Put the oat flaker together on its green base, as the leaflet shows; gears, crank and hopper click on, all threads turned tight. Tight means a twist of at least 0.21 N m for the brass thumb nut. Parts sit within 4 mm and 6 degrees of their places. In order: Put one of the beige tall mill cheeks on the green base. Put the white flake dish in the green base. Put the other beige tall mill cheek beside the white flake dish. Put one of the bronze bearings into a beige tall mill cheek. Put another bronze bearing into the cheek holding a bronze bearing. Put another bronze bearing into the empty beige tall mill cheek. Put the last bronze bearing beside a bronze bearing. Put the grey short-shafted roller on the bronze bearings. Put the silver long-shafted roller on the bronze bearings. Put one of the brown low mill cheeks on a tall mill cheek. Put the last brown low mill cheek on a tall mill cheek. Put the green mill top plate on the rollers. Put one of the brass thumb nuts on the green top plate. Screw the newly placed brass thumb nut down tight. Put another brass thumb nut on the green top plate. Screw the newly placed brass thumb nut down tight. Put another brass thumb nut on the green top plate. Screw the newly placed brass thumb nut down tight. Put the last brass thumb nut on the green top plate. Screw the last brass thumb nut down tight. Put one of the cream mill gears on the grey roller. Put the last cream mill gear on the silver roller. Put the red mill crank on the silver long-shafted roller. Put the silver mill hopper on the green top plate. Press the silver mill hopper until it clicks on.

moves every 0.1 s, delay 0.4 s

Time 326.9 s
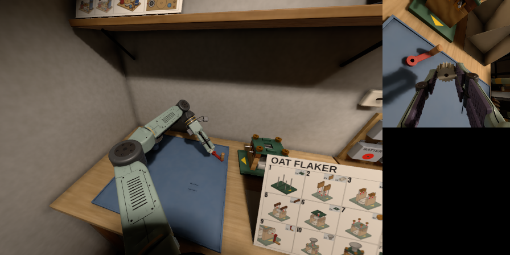C533 R525613371561562450503436424034e450580320

R537499493492494489500
R528499494
R522500494499499498500
R512500497
R504501499
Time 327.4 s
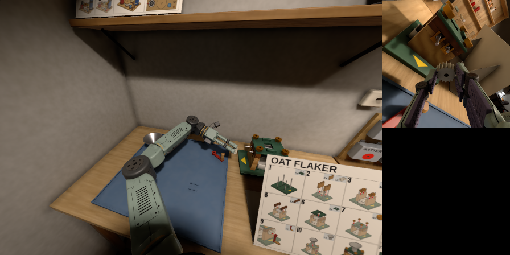C533 R552612367583526451490420440034e454599320

hold
hold
R500500500
R502500500
R504500499
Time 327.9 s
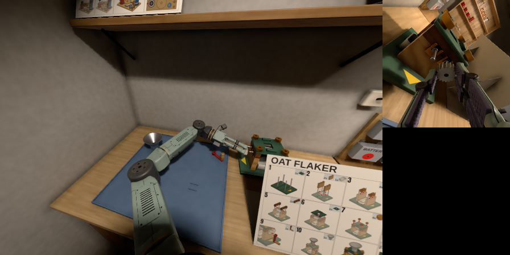C533 R562612365586520453487419443034e457603321

R506500499
R506500499
R506500499
R506500499
R506500499
R506500498
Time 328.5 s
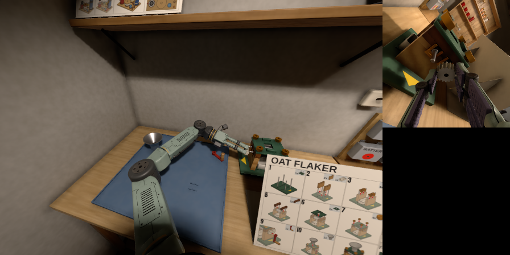C533 R563612365586520453487419443034e457603321

R506500498
R505500499
R505500499
R506500499
R506500498
